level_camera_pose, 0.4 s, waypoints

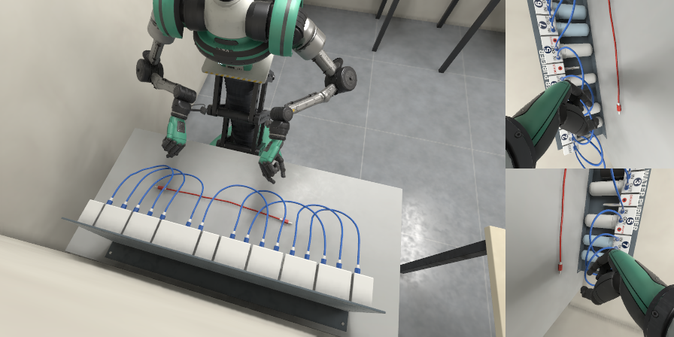R -344 871 524, -70 65 -31, 41 1 -91, 14, tips 15 26 124, 15 67 125, 7 43 75, -10 40 66, -22 40 59. L 68 874 410, 42 65 -64, 84 -2 54, 15, tips 15 -26 124, 15 -68 126, 6 -43 74, -10 -40 66, -21 -39 60. Base. Camera 1022, -2 89 45, 100 2 0
R414718381430565469541501409014t500500500i500500500m500500500r500500500l500500500 L517719352542565436584498554015t500500500i500500500m500500500r500500500l500500500 B500500500

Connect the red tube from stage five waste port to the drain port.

R412729383422562493511502401014t500500501l501499500 L525730352562562451564497577015t500501500i500500499l500499500 B500499500
